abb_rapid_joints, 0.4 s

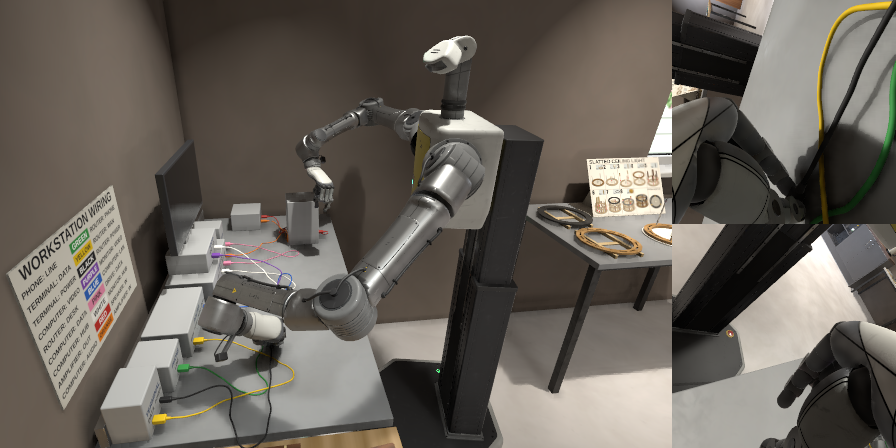R joints 54 82 -63 124 123 -67 -98, 439 -284 218, 14 15 -98, -73 68 0, 17, tips 15 27 134, 16 74 135, 7 47 80, -11 44 71. L joints 38 46 -49 79 107 -92 -154, 526 253 17, 9 -54 -84, 99 17 0, 0, tips 17 -39 135, 17 -61 136, 7 -47 78, -11 -43 69. Torso joints 788. Base. Camera 299 1075 776, 5 -91 -42, -100 -7 1
T_ROB_R: MoveAbsJ [54.1,82.2,-63.3,124.2,123.1,-67.0,-98.4], vmax, fine, tool0;
T_ROB_R: g_MoveTo 16.9;
T_ROB_R: Set_thumb [14.8,27.5,134.3];
T_ROB_R: Set_index [16.4,74.3,135.5];
T_ROB_R: Set_middle [6.7,46.8,79.8];
T_ROB_R: Set_ring [-10.9,43.8,71.3];
T_ROB_L: MoveAbsJ [37.7,46.4,-48.8,79.1,106.9,-92.0,-153.6], vmax, fine, tool0;
T_ROB_L: g_MoveTo 0.0;
T_ROB_L: Set_thumb [16.7,-39.5,134.8];
T_ROB_L: Set_index [17.1,-61.4,135.8];
T_ROB_L: Set_middle [6.8,-47.4,77.6];
T_ROB_L: Set_ring [-10.6,-43.3,69.0];
Set_torso [788.5];
Set_base [0.0,0.0,0.0];

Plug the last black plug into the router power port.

T_ROB_R: MoveAbsJ [54.2,82.3,-63.2,124.3,123.1,-67.0,-98.3], vmax, fine, tool0;
T_ROB_R: g_MoveTo 17.1;
T_ROB_R: Set_thumb [14.6,27.5,134.3];
T_ROB_R: Set_index [16.1,74.6,135.4];
T_ROB_R: Set_middle [6.5,47.0,80.1];
T_ROB_R: Set_ring [-10.9,44.1,70.5];
T_ROB_L: MoveAbsJ [37.1,51.2,-44.8,86.9,110.5,-87.4,-142.0], vmax, fine, tool0;
T_ROB_L: Set_thumb [18.2,-54.8,129.7];
T_ROB_L: Set_index [19.8,-46.5,130.4];
T_ROB_L: Set_middle [6.8,-47.5,72.5];
T_ROB_L: Set_ring [-10.6,-43.4,64.2];
Set_base [0.2,0.1,0.0];
